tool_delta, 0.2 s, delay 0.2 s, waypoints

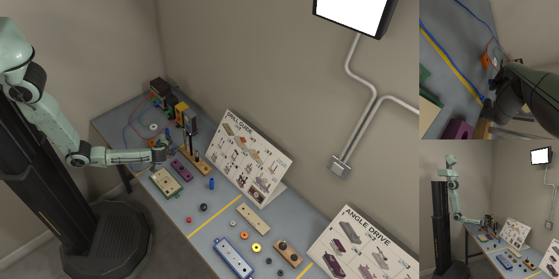R -210 1348 1051, 47 79 40, -58 -6 81, 13, tips 22 33 129, 23 79 130, 8 52 90, -13 48 80. Base. Camera 1379, 0 77 64, 100 0 0

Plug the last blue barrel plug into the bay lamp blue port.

R471501507500496499499t500500500i499500500m500500500r500500500 B499500500
